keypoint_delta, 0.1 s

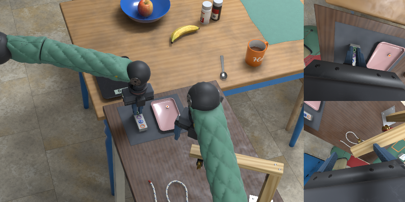R 170 1234 880, 0 100 0, 89 0 -45, 110. L -8 1490 1208, 0 100 0, 95 0 31, 10. Camera 1518, 2 76 65, 100 -3 0

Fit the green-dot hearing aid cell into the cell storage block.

R500500500500500500500500500 L501501500514499504485499495
